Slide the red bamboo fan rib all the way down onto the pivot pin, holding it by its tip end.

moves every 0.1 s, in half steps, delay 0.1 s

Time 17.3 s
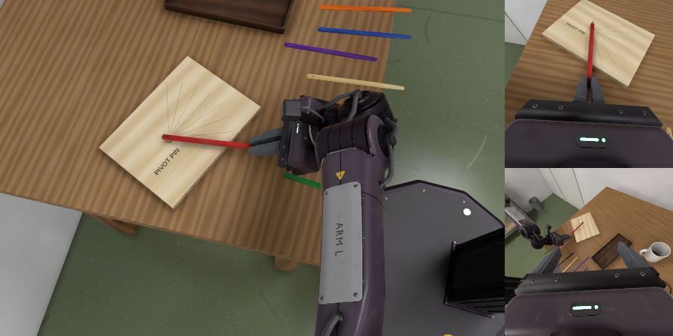C570 R521577415442559444440516578110e632544419 L494667324426566511514500599007e519599236

L501504498499500497500
L501502498
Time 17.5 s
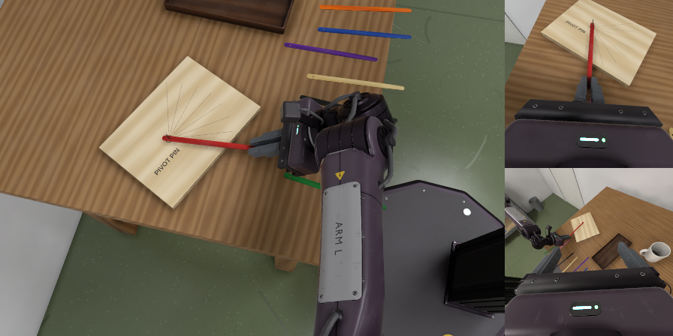C570 R521577415442559444440516578110e632544419 L494667324426566510514500599007e519599236

hold
hold
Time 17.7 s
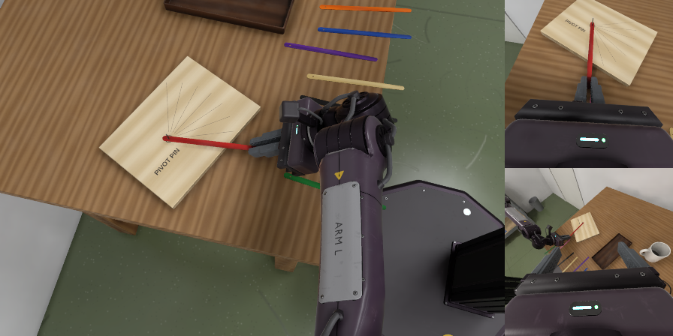C570 R521577415442559444440516578110e632544419 L494668324426567510514500599007e520600236

L501498498500500500529
hold
hold
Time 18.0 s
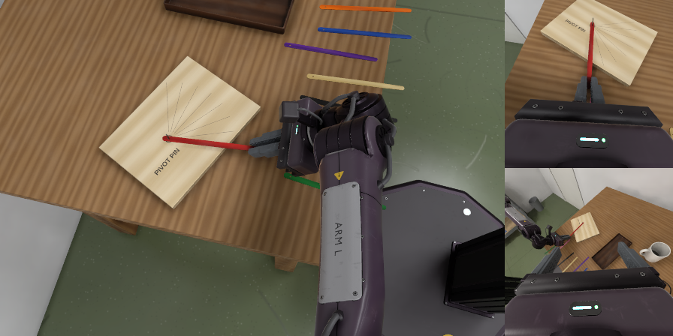C570 R521577415442559444440516578110e632544419 L494668324426567510514500599011e520600236

hold
hold
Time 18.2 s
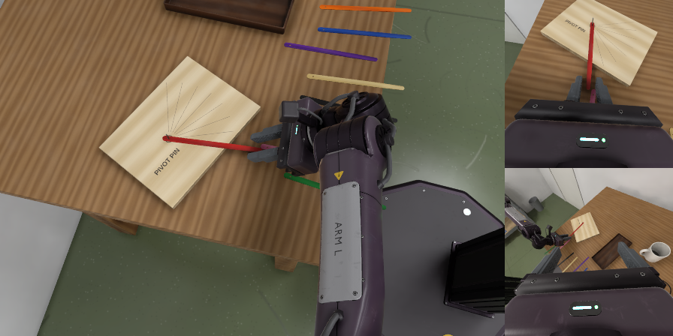C570 R521577415442559444440516578110e632544419 L494668324426567510514500599036e520600236

hold
L506492496
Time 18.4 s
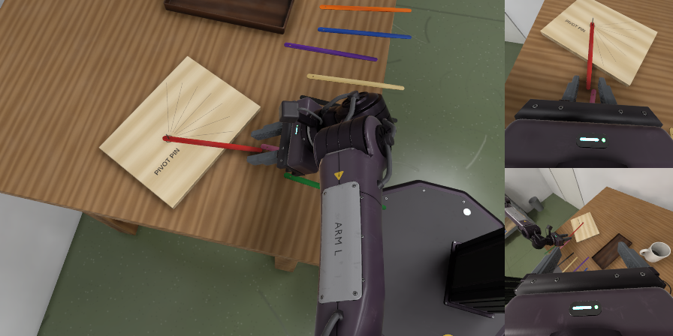C570 R521577415442559444440516578110e632544419 L494668324426567510514500599036e520600236

L515478495
L528460494
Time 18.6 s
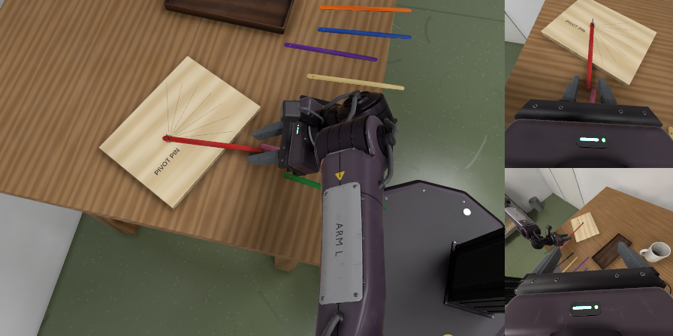C570 R521577415442559444440516578110e632544419 L495666324426567510514500599036e520600235

L540444492
L542436491
